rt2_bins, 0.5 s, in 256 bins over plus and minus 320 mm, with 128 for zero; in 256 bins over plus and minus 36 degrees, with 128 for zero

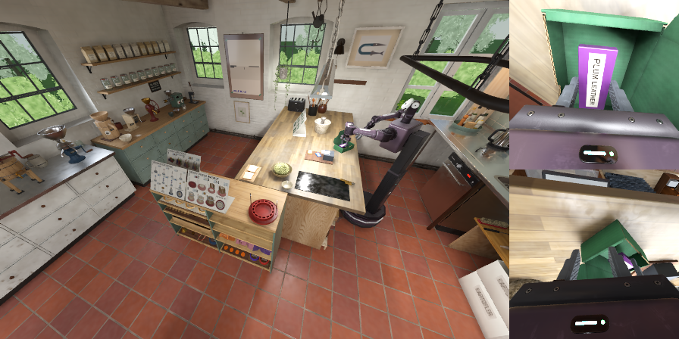R 462 -77 115, 23 45 -87, -80 60 10, 46. L 487 118 68, 0 -17 -99, 100 -2 0, 49. Base. Camera -570 1994 1226, 68 -37 -64, -50 -87 -2

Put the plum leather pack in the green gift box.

0 128 128 128 128 128 128 149 128 125 111 128 129 128 111 128 128 128
